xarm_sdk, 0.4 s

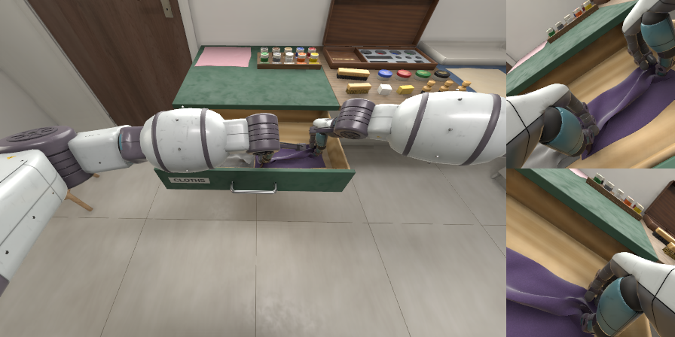R 766 -233 700, -1 0 -100, 100 0 -1, 23, tips 22 37 153, 30 80 154, 6 81 154. L 692 -35 706, -2 0 -100, -100 0 2, 0, tips 22 -66 147, 33 -72 154, 6 -69 151. Base. Camera 253 1 1224, 62 1 -79, 2 -100 0
right.set_servo_cartesian([765.9, -232.6, 699.9, -179.7, 0.2, 89.9])
right.set_gripper_position(166)
right.move_thumb(21.6, 36.7, 152.7)
right.move_index(29.9, 79.6, 154.3)
right.move_middle(5.9, 81.0, 154.3)
left.set_servo_cartesian([691.7, -35.4, 705.7, 178.8, -0.2, -90.0])
left.set_gripper_position(0)
left.move_thumb(21.7, -66.1, 147.2)
left.move_index(32.9, -72.0, 153.8)
left.move_middle(6.4, -68.5, 151.0)
base.move(0.0, 0.0, 0.0)

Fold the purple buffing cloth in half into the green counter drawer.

right.set_servo_cartesian([765.9, -232.6, 695.9, -179.7, 0.2, 89.9])
right.set_gripper_position(176)
right.move_thumb(21.0, 35.2, 153.7)
right.move_index(29.9, 80.4, 154.6)
right.move_middle(6.0, 80.4, 155.0)
left.set_servo_cartesian([691.6, -35.4, 705.7, 178.8, -0.2, -90.0])
left.move_thumb(26.0, -85.1, 136.3)
left.move_index(29.5, -50.3, 143.9)
left.move_middle(6.1, -65.3, 149.2)
base.move(0.1, 0.0, 0.0)
